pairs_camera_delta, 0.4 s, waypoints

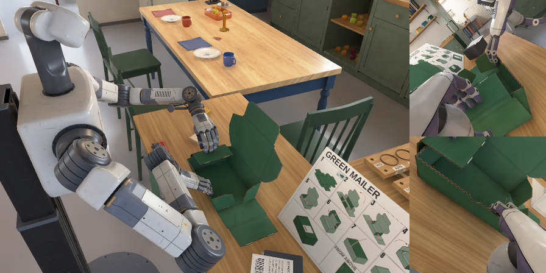R -70 210 1164, -11 82 56, 92 -13 36, 96, tips 15 -36 107, 21 130 106, 4 131 108, -12 131 105, -31 125 83. L -1 46 1319, 15 94 31, -35 -24 91, 45, tips 15 -17 125, 21 -77 126, 4 -76 125, -13 -77 122, -27 -79 109. Base. Camera 1700, -2 -80 -60

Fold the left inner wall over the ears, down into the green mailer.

R: position x=-11 y=-3 z=+4 rotation rx=+0.2 ry=+2.1 rz=+2.0 thumb thumb_x=+0 thumb_y=+0 thumb_z=+0 index index_x=+0 index_y=-1 index_z=+0 middle middle_x=+0 middle_y=-2 middle_z=+1 ring ring_x=+0 ring_y=+0 ring_z=+0 little little_x=+0 little_y=+0 little_z=+0 | L: position x=+0 y=+2 z=+2 grip=-1 thumb thumb_x=+0 thumb_y=+0 thumb_z=+0 index index_x=+0 index_y=+1 index_z=+0 middle middle_x=-1 middle_y=+1 middle_z=+1 ring ring_x=+0 ring_y=+0 ring_z=+0 little little_x=+0 little_y=+0 little_z=+0 | base forward=+0 left=+0 turn_left=+0.0
